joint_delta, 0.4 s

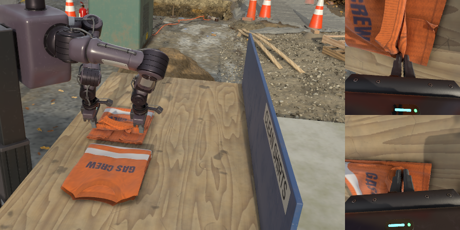R joints 84 58 -122 114 -36 -19 3, 421 -192 50, 24 22 -94, -70 -63 -33, 4. L joints 86 -20 -125 103 -77 -16 167, 272 -24 50, 25 22 -94, -71 -63 -33, 4. Torso joints 820. Base. Camera -533 -1421 867, 62 66 -43, 75 -66 5

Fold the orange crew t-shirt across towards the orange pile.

R520459491482452513546534 L502536507515534499467534 B500500500
